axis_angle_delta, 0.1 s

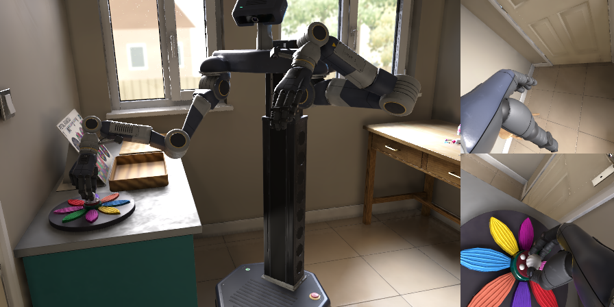R 618 -326 68, 0 0 -100, 82 57 0, 19, tips 14 30 124, 24 64 125, 6 63 125, -10 40 59, -21 40 53. L 395 298 344, 0 0 -100, -100 0 0, 96, tips 15 12 123, 21 -106 124, 4 -106 125, -13 -107 122, -28 -104 102. Base. Camera 1259 787 547, -75 -59 -28, -61 79 -4

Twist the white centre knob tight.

right position: 0.0 0.1 0.0; rotation: 0.00 0.00 -1.00 25.5; gripper: 0.4; thumb: 0.2 1.3 -0.4; index: -0.1 -0.6 -0.2; middle: 0.0 -0.6 -0.2; ring: 0.0 0.1 -0.2; little: 0.0 0.1 -0.1
left position: 0.0 0.0 0.0; rotation: -1.00 0.02 -0.06 0.1
base: 0.0 0.0 0.0
